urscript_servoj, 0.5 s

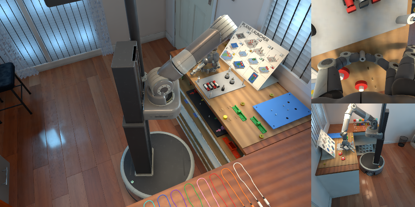R joints -16 52 45 103 -61 54 -111, 395 421 829, -5 0 -100, -100 -2 5, 11, tips 0 -20 157, 30 120 162, 0 14 159, -30 120 161. Torso joints 757. Base. Camera 85 -848 1955, -5 65 -76, 100 1 -5
servoj([-0.2878, 0.9126, 0.7811, 1.8012, -1.0576, 0.9506, -1.9439])
rq_move(237)
set_thumb([0.000, -0.020, 0.157])
set_index([0.030, 0.120, 0.162])
set_middle([0.000, 0.014, 0.159])
set_ring([-0.030, 0.120, 0.161])
set_torso([0.757])
set_base([0.000, 0.000, 0.0000])

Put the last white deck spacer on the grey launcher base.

servoj([-0.2657, 0.8766, 0.8032, 1.8042, -1.0324, 0.9829, -1.9650])
rq_move(255)
set_thumb([0.000, -0.015, 0.155])
set_index([0.030, 0.108, 0.170])
set_middle([0.000, 0.007, 0.156])
set_ring([-0.030, 0.105, 0.171])
